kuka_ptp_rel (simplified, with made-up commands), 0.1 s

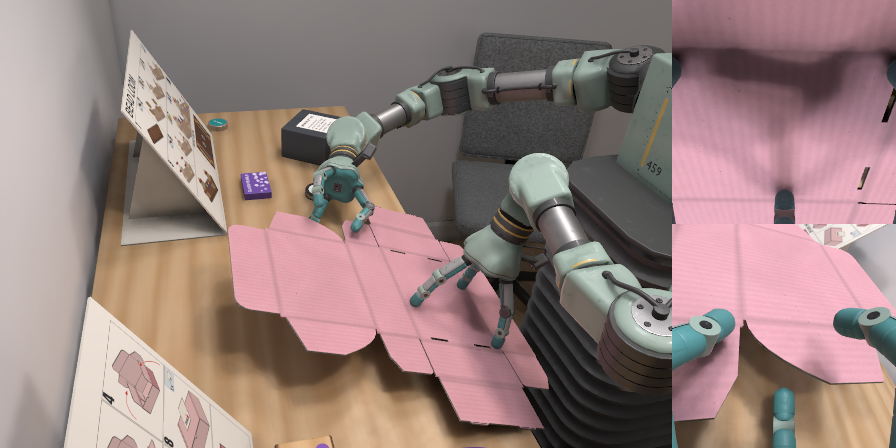R joints 64 47 -74 74 -34 48 159, 635 -156 82, 37 91 -17, 93 -36 11, 75, tips 0 -45 146, 40 23 146, -40 23 146. L joints 77 20 -84 120 -164 124 171, 461 35 21, 35 0 -94, -46 87 -18, 142, tips 0 81 147, 71 -39 147, -70 -40 147. Torso joints 262. Base. Camera 850 680 675, -21 -79 -57, -97 23 4

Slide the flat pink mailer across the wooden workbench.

R: PTP_REL {A1 0.69, A2 -1.48, A3 -0.53, A4 -1.60, A5 -0.59, A6 2.10, A7 -0.92}
R: GRIP(75.7)
L: PTP_REL {A1 -0.09, A2 -0.04, A3 0.20, A4 -0.18, A5 0.24, A6 -0.05, A7 -0.09}
L: SET_middle({middle_x -0.1, middle_y -1.4, middle_z -0.4})
